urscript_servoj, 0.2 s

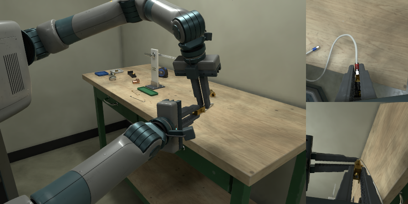R joints 59 32 -67 98 -92 15 -120, 715 65 131, 43 90 -8, 7 -12 -99, 16. L joints 111 14 -114 77 95 -84 128, 743 127 136, 22 27 -94, 92 -37 11, 12. Torso joints 638. Camera 716 -598 417, -18 92 -36, 98 19 -2
servoj([1.0288, 0.5525, -1.1622, 1.7125, -1.6062, 0.2532, -2.0912]) # right
rq_move(223) # right
servoj([1.9344, 0.2465, -1.9913, 1.3409, 1.6552, -1.4628, 2.2374]) # left
rq_move(232) # left
set_torso([0.638])

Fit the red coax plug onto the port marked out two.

servoj([1.0286, 0.5521, -1.1618, 1.7125, -1.6026, 0.2525, -2.0953]) # right
rq_move(254) # right
servoj([1.9348, 0.2441, -1.9897, 1.3450, 1.6559, -1.4636, 2.2430]) # left
rq_move(255) # left
